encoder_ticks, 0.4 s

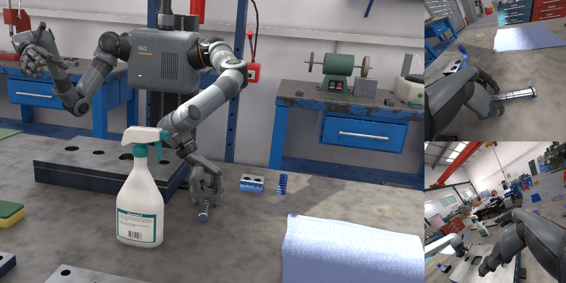R joints 18 22 21 127 72 -81 48, 544 -198 304, 7 92 -40, 99 -2 13, 96, tips 17 -13 122, 29 106 124, 6 107 125, -18 107 121. L joints 72 45 -77 48 -128 84 -35, 712 350 15, 43 8 -90, 36 -93 9, 19, tips 17 -22 124, 26 -71 125, 6 -44 75, -13 -40 67. Torso joints 610. Camera 1635 533 507, -93 -18 -32, -21 98 7
2258,2299,2284,3498,2866,1121,2597,96,17,-13,122,29,106,124,6,107,125,-18,107,121,2867,2556,1172,2599,595,3001,1651,19,17,-22,124,26,-71,125,6,-44,75,-13,-40,67,610

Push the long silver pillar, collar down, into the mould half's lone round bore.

2258,2300,2284,3499,2866,1121,2597,96,17,-13,122,29,106,124,6,107,125,-18,107,121,2866,2560,1173,2602,598,2999,1651,0,18,-42,119,24,-51,119,6,-44,70,-13,-40,62,610
